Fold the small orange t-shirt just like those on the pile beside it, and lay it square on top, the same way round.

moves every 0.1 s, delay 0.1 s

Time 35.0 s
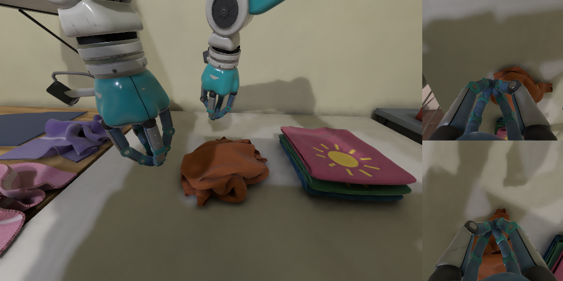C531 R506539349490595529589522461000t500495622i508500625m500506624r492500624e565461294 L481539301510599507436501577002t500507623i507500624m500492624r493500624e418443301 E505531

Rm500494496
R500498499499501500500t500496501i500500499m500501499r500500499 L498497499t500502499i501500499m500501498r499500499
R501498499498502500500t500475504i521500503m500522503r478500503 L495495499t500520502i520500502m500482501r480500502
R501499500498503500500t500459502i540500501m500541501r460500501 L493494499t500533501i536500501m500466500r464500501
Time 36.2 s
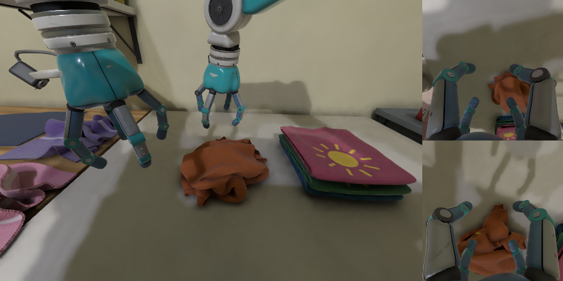C531 R508540349494598519583516447088t500449623i551500623m500550623r449500623e563464294 L474534301510599506436501577075t500544623i545500624m500456623r455500624e409439297 E505531

R502500500496506500500 L489490499m500501500
R503501500495506500500i499500500m500499500 L488490499t500499501i499500500
R502501499495505499500 L488490499
R502502499496505499500 L488491498499500500500t500499500
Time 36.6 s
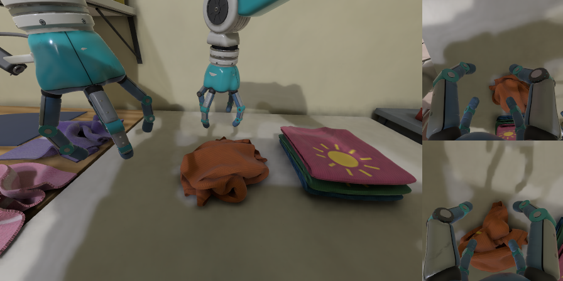C531 R509540350495599513578512439087t500450623i550500623m500550623r450500623e560467293 L468530301509599506436501577074t500544623i544500624m500456623r456500624e403437294 E505531

R502502499497506499500 L488491498
R501503499497506499500 L489490499
R501503499497506499500 L490490499e491494491
R502504499497505499500 L490492498
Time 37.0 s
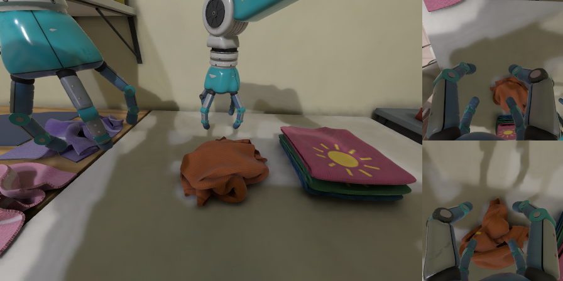C531 R509542349498600507573507432086t500450623i550500623m500550623r450500623e557470293 L463526301509599505436502577073t500543623i544500624m500457623r456500624e397435290 E505531

R502506499497505499500 L490492499499500501500
R501506499497505499500 L491492499
R501505499498504499500 L492493499
R501504499498504500500 L493494498
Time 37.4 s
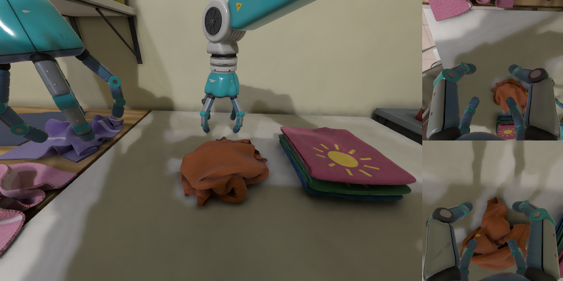C531 R510545349499600502568502426086t500450623i550500623m500550623r450500623e554473292 L459523301508600504436502577073t500543623i544500624m500457623r456500624e393434286 E505531

R501504498498504500500 L494494499
L496495499
R500500500 L498497499
hold
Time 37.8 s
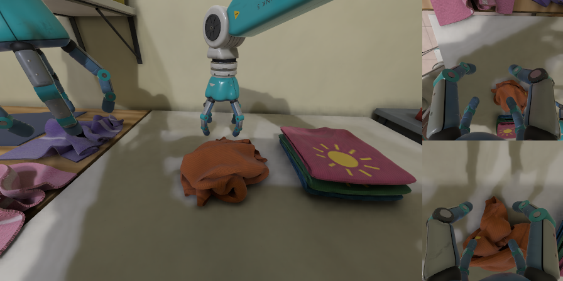C531 R511547349500600500564500423086t500450623i550500623m500550623r450500623e552476292 L456521301508600504436502577073t500543623i544500624m500457623r456500624e390433284 E505531

hold
R500498499
R501500499
R501502499
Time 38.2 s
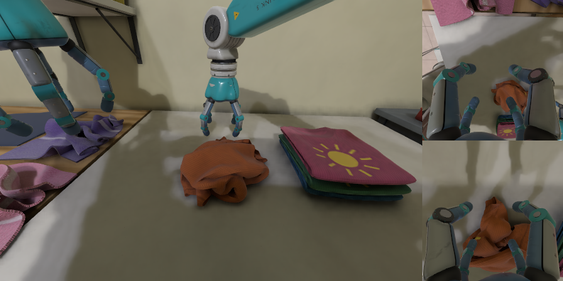C531 R510547349500600500564500423086t500450623i550500623m500550623r450500623e552476292 L456521301508600504436502577073t500543623i544500624m500457623r456500624e390433284 E505531

R501504498
R502504498
R502504498
R502504499
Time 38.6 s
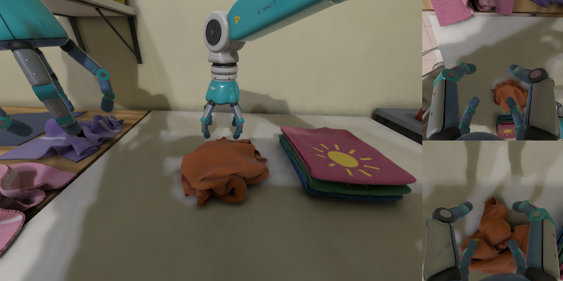C531 R511549349499600500564500423086t500450623i550500623m500550623r450500623e552477292 L456521301508600504436502577073t500543623i544500624m500457623r456500624e390433284 E505531

R501504499
R501504499
R501504498
R501504498
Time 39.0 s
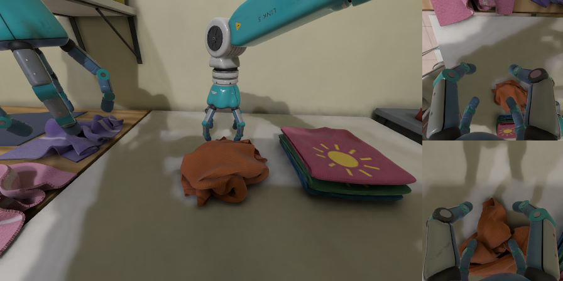C531 R512552348500600500564500423086t500450623i550500623m500550623r450500623e553478292 L456521301508600504436502577073t500543623i544500624m500457623r456500624e390433284 E505531

R501504499
R501504499
R500504499
R500504499
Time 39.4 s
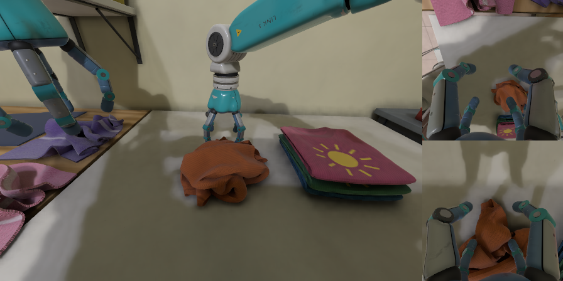C531 R512554348500600500564500423086t500450623i550500623m500550623r450500623e553480292 L456521301508600504436502577073t500543623i544500624m500457623r456500624e390433284 E505531

R500505499
R500505499
R500504499
R500504499
